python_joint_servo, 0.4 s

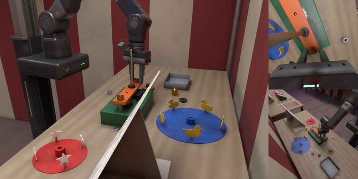R joints 2 51 87 -6 42 -75, 576 -95 112, 1 -7 -100, -98 21 -3, 38. Torso joints 497. Base. Camera 959 -911 426, -40 83 -38, 90 43 -1
arm.servo_j([0.029, 0.883, 1.510, -0.104, 0.736, -1.312])
arm.gripper.move(0.038)
torso.move(0.497)
base.move(0.000, 0.000, 0.000)

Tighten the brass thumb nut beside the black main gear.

arm.servo_j([0.029, 0.884, 1.510, -0.105, 0.736, -1.315])
arm.gripper.move(0.000)
